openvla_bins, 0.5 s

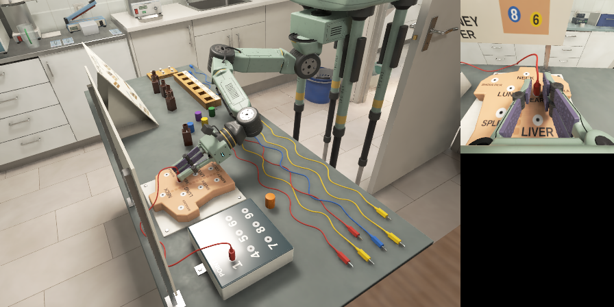R -139 52 849, -80 59 -12, -49 -52 70, 20. Base. Camera 611, -7 -79 -60

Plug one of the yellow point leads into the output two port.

180 93 121 139 159 123 43 128 128 128
